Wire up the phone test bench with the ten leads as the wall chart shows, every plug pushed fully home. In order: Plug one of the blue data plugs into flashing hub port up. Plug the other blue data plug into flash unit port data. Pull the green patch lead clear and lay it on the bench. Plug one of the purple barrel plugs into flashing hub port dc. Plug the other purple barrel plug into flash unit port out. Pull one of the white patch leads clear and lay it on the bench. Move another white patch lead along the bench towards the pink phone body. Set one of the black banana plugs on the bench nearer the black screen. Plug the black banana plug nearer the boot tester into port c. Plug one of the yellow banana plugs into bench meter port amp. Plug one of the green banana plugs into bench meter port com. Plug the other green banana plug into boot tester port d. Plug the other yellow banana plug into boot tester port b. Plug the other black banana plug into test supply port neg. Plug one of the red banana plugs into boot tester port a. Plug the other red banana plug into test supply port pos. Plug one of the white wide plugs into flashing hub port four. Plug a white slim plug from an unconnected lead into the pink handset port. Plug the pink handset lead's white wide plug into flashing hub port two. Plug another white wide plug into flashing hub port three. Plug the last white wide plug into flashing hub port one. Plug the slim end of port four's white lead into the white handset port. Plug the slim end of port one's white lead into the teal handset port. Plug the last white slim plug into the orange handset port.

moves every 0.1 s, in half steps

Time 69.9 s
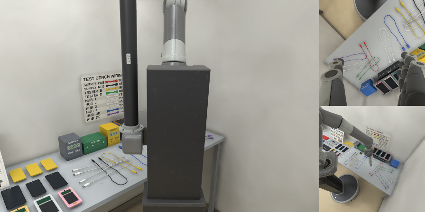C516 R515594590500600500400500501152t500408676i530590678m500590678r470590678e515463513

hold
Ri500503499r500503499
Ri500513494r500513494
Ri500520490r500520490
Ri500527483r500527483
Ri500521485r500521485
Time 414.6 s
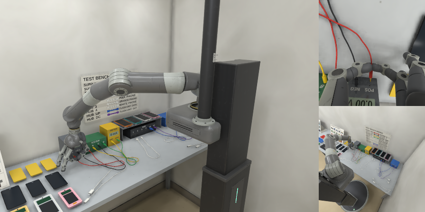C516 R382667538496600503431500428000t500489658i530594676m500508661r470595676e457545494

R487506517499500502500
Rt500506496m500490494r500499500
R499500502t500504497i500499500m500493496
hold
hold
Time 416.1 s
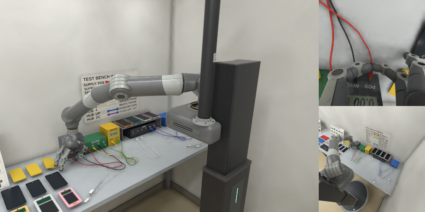C516 R377669543495600503431499428000t500489658i530594676m500508661r470596676e456551501

Rm500485490
hold
hold
hold
R499502502
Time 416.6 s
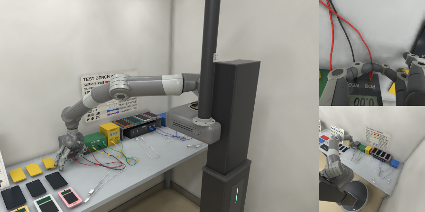C516 R377669543495600503431499428000t500489658i530594676m500508661r470596676e456551501

R499502504
R497502505
R497502505
R497502505
R497500505
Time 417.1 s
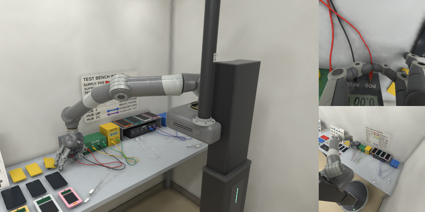C516 R377669543495600503431499428000t500489658i530594676m500508661r470596676e456552502

R494494507
R492488508
R492486508505500497500
R492484508507500496500
R492488506
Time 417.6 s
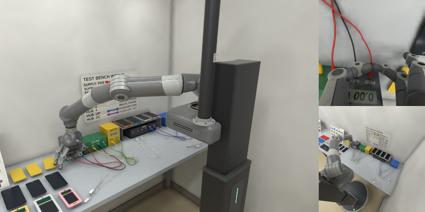C516 R376667544497600505431502428000t500489659i530594676m500508661r470595676e456553502

R495494503502500499500
hold
hold
R494496507503496505500
R491498510506490508500
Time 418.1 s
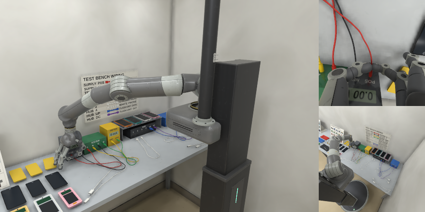C516 R376667544498600506431503428000t500489659i530594676m500508661r470595676e456553502

R491496512508488508500
R488494515506490508500
R485494517505494505500
R484490521
R482490522
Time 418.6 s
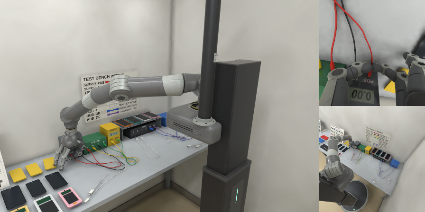C516 R375668545493599510437503422000t500488659i530594676m500508661r470595676e457552498

R482490522
R482490522
R484494521
R487496517
hold
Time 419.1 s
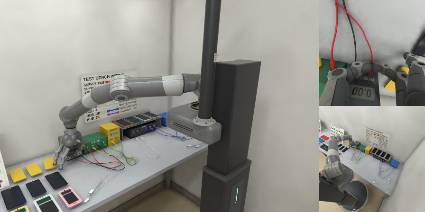C516 R374667545493599510437503422000t500488659i530594676m500508660r470595676e457552500

hold
R487494519
R486494521
R486494523
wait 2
R494494515t500508494i500503499m500487492r500502499
R502494507t500499497i500515492m500498496r500514493
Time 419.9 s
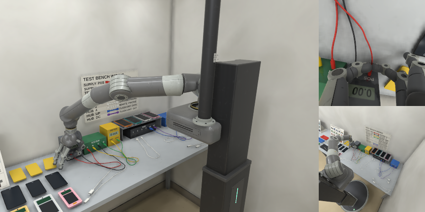C516 R374667545493599510437503423000t500488659i530597676m500508660r470597675e457552499

R503494505t500489498i500521488m500512499r500521488
R501494504t500485500i500520487m500516500
R502496501t500485501i500515489m500515501r500514489
R504498493t500492500i500510491m500508501r500511491
R510486486m500502500
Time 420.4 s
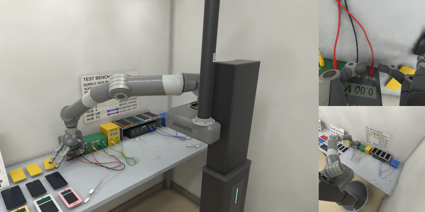C516 R375666546492599510437503423028t500473658i530622659m500525660r470623659e457550498

R524474488500502500500t500499500i500503497
R549468500500508500500
R576470520499514498500
R593480541499520498500
R599490555498526499500
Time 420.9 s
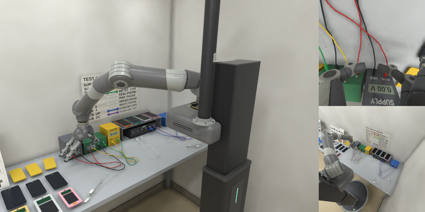C516 R394659550493599510427502431029t500473658i530625657m500525660r470625657e459535490

R602494560499530498500
R602494560499530498500
R600496559499530498500
R600496559499530498500
R600496561498530499500
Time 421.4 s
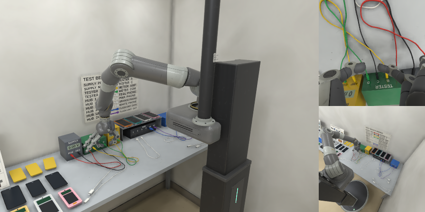C516 R420658565497599510412502453029t500473658i530625657m500525660r470625657e461524494

R600496559498530499500
R600496559497528497500
R600498559499528498500
R600500559498530499500
R600498559498530499500
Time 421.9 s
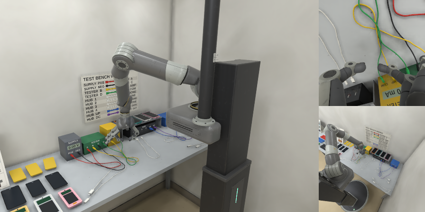C516 R451657583499600508402501482029t500473658i530625657m500525660r470625657e462518508

R600498561498528499500e504494557
R602500560498530499500e505498561
R601500557498530499500e509498568
R600500559498528499500e512500571
R600500559498528499500e514504574
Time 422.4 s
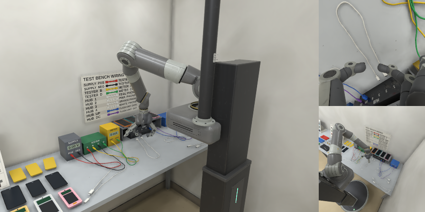C516 R479657600501600506401500511029t500473658i530625657m500525660r470625657e464516527

R600498559498530501500e517504577
R600498559499530502500
R602500560498528499500
R600500559498528499500
R598498559499530502500
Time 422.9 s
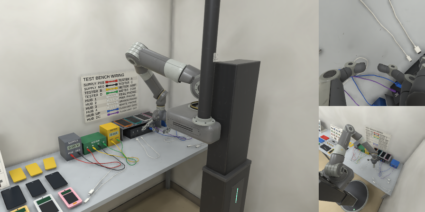C516 R507657616501600504408500538029t500473658i530625657m500525660r470625657e472518550

R600498559499530502500e540516578
R602500560499530502500e541522575
R600504559499530502500
R600504559499528502500
R601508557500528500500
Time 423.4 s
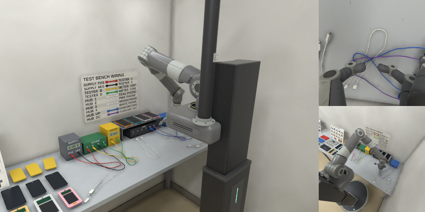C516 R533657631500600503421498561029t500473658i530625657m500525660r470625657e485523572

R601512557500530500500
R598514559499530502500
R598514559499528502500e572538564
R592514553499524502500
R579512545502520501500
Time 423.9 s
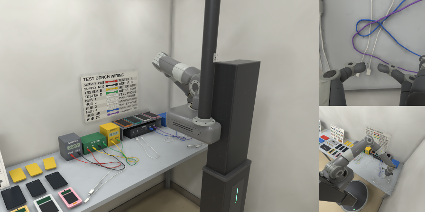C516 R563662648499600501442499581029t500473658i530625657m500525660r470625657e505532590

R559508534502514501500
R538506522502506501500
R518502511
hold
hold
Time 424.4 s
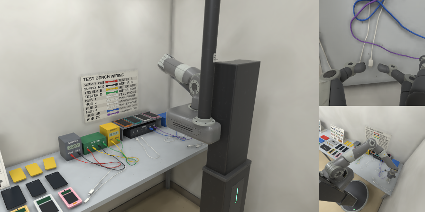C516 R570663652499600502445498584029t500473658i530625657m500525660r470625657e513536595

hold
R498512499t500505500m500496500
R498528499m500495500
R499542498500498500500t500501500i500500501m500499500
R499548498t500502499i500497503m500496498r500497503
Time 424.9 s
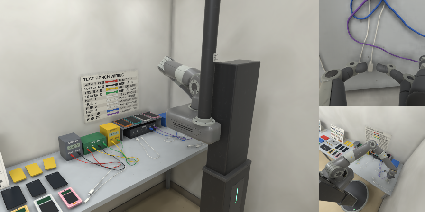C516 R570668652499600502445498583021t500476658i530625657m500521660r470625657e514539596

R499542498t500499500i500500501m500499500r500499500
R498532499t500501499i500498502m500497499r500499501
R500516500500500500500t500502500i500501499m500500501r500502498
Rt500501500m500499500r500501500
Rt500502500i500499501m500496499r500497503
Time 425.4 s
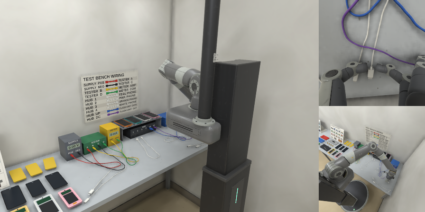C516 R570675652499600502445498583018t500478657i530622659m500519659r470623658e515544597

Rt500504499i500494505m500493497r500493506
Rt500503501i500503497m500497501r500502498
R499500502t500504501m500497502
Rt500503501m500498502
Rt500504501m500496501
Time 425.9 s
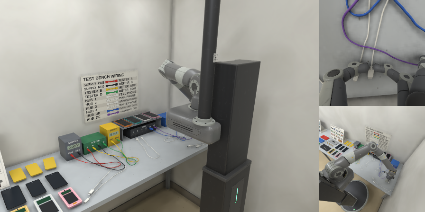C516 R570675652499600502445498583008t500482658i530624657m500513660r470624657e515544597

Rt500504500m500495500
Rt500504500m500495500
Rt500504500m500495500
Rt500504500m500495500
Rt500504500m500495500
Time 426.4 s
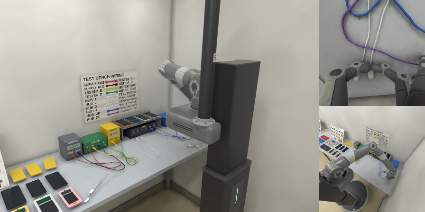C516 R570675652499600502445498583000t500486658i530625657m500507660r470625657e515544597

Rt500500499m500498499
Rt500503498i500497503m500495497r500497503
Ri500493506m500494496r500493506
R500502500i500493506r500493506
Ri500494505r500494505
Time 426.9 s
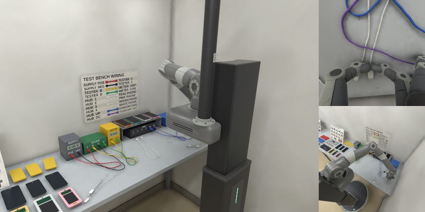C516 R570675652499600502445498583000t500486658i530619662m500507660r470619662e515544597

Ri500494505r500494504
hold
Ri500497502r500495504
Ri500499501r500493505
hold
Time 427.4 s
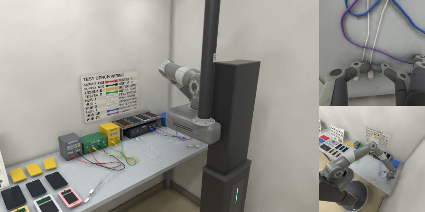C516 R569675652499600503445497583000t500486658i530616664m500506660r470614665e515544597

R501496498i500498502r500497502
R501488498i500499501r500496503
R501480498r500496503
R501472498
R500468500r500499500
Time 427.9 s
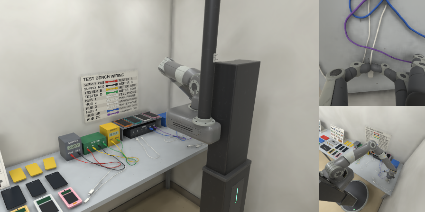C516 R570670652499600502445498583000t500486658i530615665m500506660r470610669e514541596

R500468500
R500474500r500499500
R500480500
R500488500r500499501e496500499
hold
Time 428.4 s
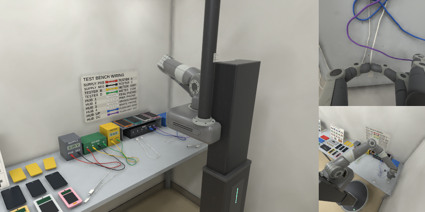C516 R570664652499600502445498583000t500486658i530615665m500506660r470609669e513537595

hold
hold
R504484499i500501499r500501499
R511466499i500502498r500504497
R515444498i500504497r500505496
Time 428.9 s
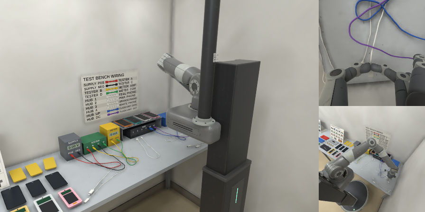C516 R571659651499600502445498583000t500486658i530616664m500506660r470610668e513534595

R521428497500498500500i500501499r500505496
R523420498498496499500r500504497
R523420498498494499500i500501499r500503498
R523418498500490500500i500499500
R523418498500490500500
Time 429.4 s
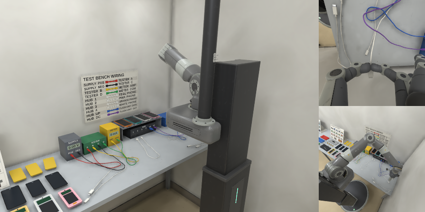C516 R577639651499600502440498580000t500486658i530617663m500506660r470615664e515520592

R519416497498490499500i500499500r500501500
R517416496498490499500e504458485
R513416497498490499500e503460482
R510418494498488501500i500501500e507458481
R508416494499490502500r500500499
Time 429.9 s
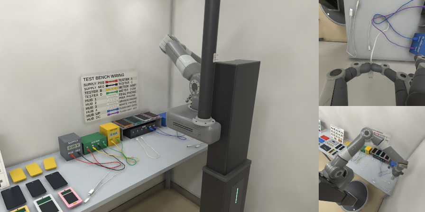C516 R581616650499600502432498574000t500486658i530616663m500506660r470617664e516507587

R506416493500490500500r500501499
R503416495498490499500r500500499
R503416495498490499500
R506416493500490500500
R504416493500490500500
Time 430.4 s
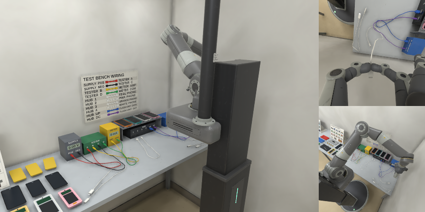C516 R583589648499600502425498566000t500486658i530617664m500506660r470616663e517495579

R504416493498490499500
R503416495498490499500
R503416495499490502500
R504416493499490502500
R504418493498490499500
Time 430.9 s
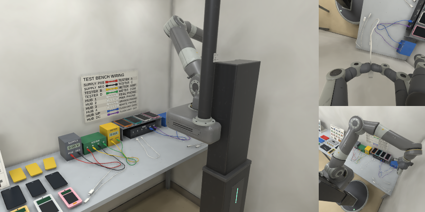C516 R584566646499600502418498558000t500486658i530617664m500506660r470616663e521484571

R503422495498490499500
R503438497
R503458497500498500500
R501480498
hold
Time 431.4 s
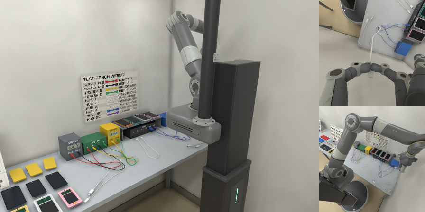C516 R584553645499600501416498555000t500486658i530617664m500506660r470616663e524479567

hold
hold
hold
R500500500
hold
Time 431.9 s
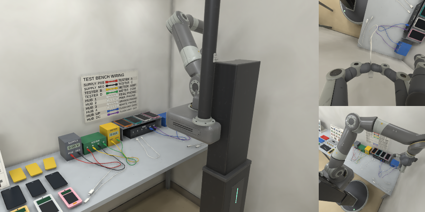C516 R584553645499600501416498555000t500486658i530617664m500506660r470616663e524479567

hold
hold
hold
hold
hold
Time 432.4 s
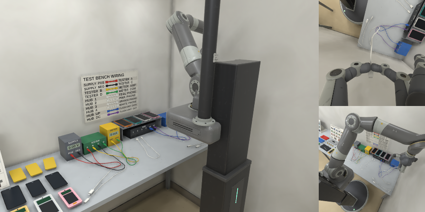C516 R584553645499600501416498555000t500486658i530617664m500506660r470616663e524479567

hold
hold
hold
R490510491500496500500
R478520482500494500500
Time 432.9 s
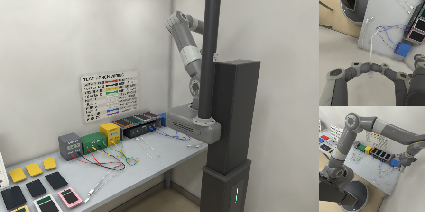C516 R584554644499600501416498554000t500486658i530617664m500506660r470616663e523479566

R461534467500488500500r500501500
R447546457502482501500
R437556449502478501500
R430564443502474501500
R429572448502472499500
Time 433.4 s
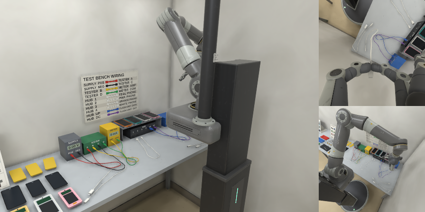C516 R566570631498600503406497535000t500486658i530617664m500506660r470617663e511476554

R429576457501470498500i500501499e450508462
R427580469500470500500e457514476
R429584478501472502500
R432588482501472502500
R431590486502472501500
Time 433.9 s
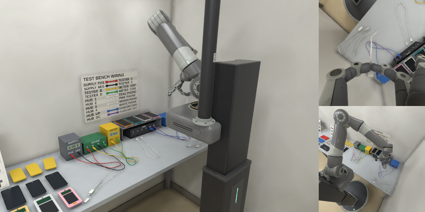C516 R549592624497600503401497510000t500486658i530617663m500506660r470617663e500480548

R430588490502472501500
R430588490502472501500
R433588489503472503500
R435590489503472503500
R442594491501472502500
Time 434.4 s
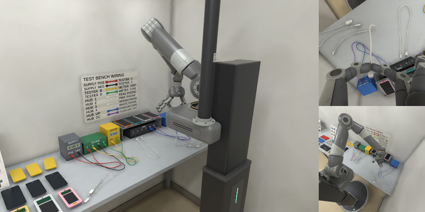C516 R528620621495600504402496479000t500486658i530617663m500506660r470617663e491489551

R449600497501472502500e474554530
R460604502503472503500m500494497e475562539
R468606504503472503500t500504498i500499501m500493496r500499501
R466602510503474503500t500505498i500498502
R459590514503474503500i500497502m500492495r500498502
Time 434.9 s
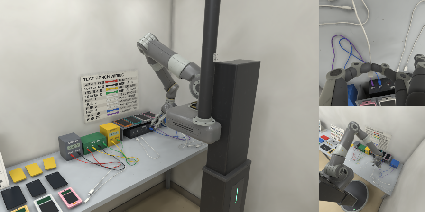C516 R516649622493600504411496454000t500486658i530616664m500506660r470616664e485506561

R441560522501476502500t500506497i500497502m500491495r500498502
R425534526501478502500m500490494r500498501
R418530528503476503500i500499501r500501499
R418538530501476502500t500507496i500498501m500489493r500501499
R425542541501484502500i500498502m500488493r500498501
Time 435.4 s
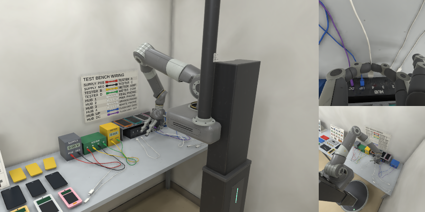C516 R497660629491600503423495437000t500486658i530613666m500506660r470616664e480519564

R436540547501490502500t500508496i500498501m500487492e488560513
R456530540i500498501r500496503e493546511
R472516530t500509495m500486491r500497502
R488504515i500498501m500485491r500497502
R497500503t500510494m500484490r500497502
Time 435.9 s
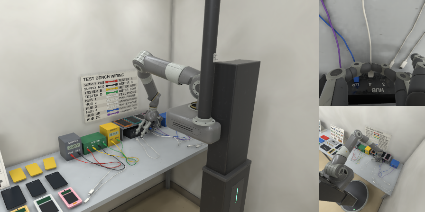C516 R486667638490599502426494433000t500487658i530610668m500506661r470610668e479529567

R500500500i500498502m500483489
Rt500511494i500498502r500498501
Rt500511493i500497502m500482488r500498501
Rt500512493i500498501m500481487r500498501
Ri500498501r500498501
